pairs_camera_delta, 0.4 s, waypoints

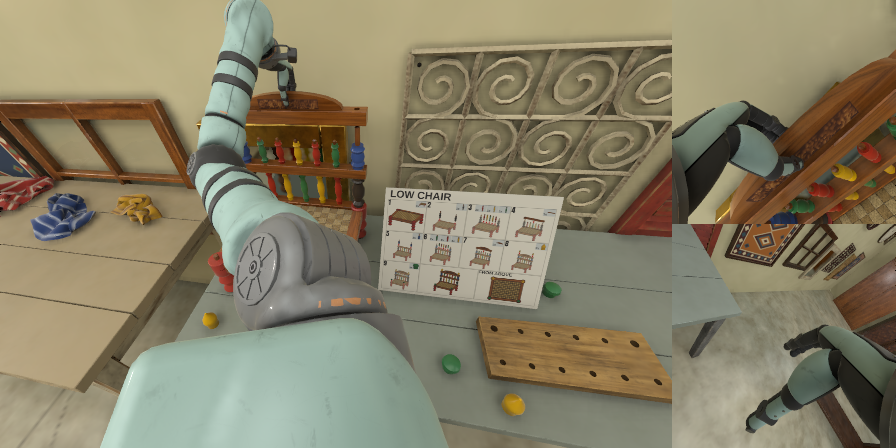R 554 349 33, 6 72 69, 99 -15 7, 81, tips 13 -10 103, 18 89 104, 3 90 105. L -120 -315 696, 5 70 71, -20 71 -68, 13, tips 12 -25 105, 20 -50 106, 5 -50 105. Base. Head 81 43. Camera 711, -7 -72 -69

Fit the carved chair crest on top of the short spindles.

R: position x=+0 y=+0 z=+0 | L: position x=+0 y=+4 z=+3 rotation rx=-0.1 ry=+0.8 rz=-0.3 grip=-12 thumb thumb_x=+1 thumb_y=-19 thumb_z=-6 index index_x=-2 index_y=+9 index_z=-3 middle middle_x=+0 middle_y=+8 middle_z=-4 | base forward=+0 left=+0 turn_left=+0.0
